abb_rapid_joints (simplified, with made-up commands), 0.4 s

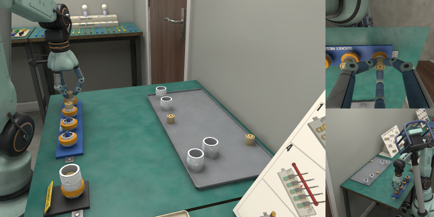R joints -66 -24 133 -14 64 11, 145 210 67, 1 3 -100, 50 87 4, 18, tips 0 -16 146, 15 9 146, -16 9 146. Torso joints 23. Base. Camera 237 -691 444, 23 86 -46, 97 -26 0
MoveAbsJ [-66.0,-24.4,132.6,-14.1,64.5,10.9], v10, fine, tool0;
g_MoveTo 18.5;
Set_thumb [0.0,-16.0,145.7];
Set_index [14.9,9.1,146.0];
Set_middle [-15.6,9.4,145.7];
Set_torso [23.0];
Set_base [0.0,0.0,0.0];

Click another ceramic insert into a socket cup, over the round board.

MoveAbsJ [-65.7,-24.2,133.2,-14.2,63.6,10.9], v10, fine, tool0;
g_MoveTo 3.4;
Set_thumb [0.0,5.1,133.7];
Set_index [-13.1,-7.0,127.0];
Set_middle [12.5,-4.4,126.7];
Set_base [-0.1,0.1,0.0];
